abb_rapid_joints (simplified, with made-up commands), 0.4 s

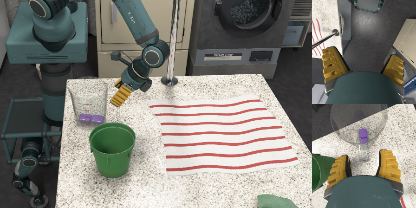R joints 37 28 -12 101 -28 70 -16, 285 -533 131, -56 13 -82, 23 97 0, 62. L joints -46 14 -4 95 -14 85 45, 393 -18 460, 0 0 -100, 0 100 0, 87. Torso joints 180. Camera 239 -1486 848, 14 77 -62, 99 -13 6
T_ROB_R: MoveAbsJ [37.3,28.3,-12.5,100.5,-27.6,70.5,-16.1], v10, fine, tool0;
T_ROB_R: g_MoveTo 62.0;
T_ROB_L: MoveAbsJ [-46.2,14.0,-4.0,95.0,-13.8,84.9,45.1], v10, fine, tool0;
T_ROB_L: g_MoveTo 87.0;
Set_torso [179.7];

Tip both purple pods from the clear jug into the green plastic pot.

T_ROB_R: MoveAbsJ [35.7,27.1,-11.9,96.7,-26.8,75.7,-16.9], v100, fine, tool0;
T_ROB_R: g_MoveTo 86.7;
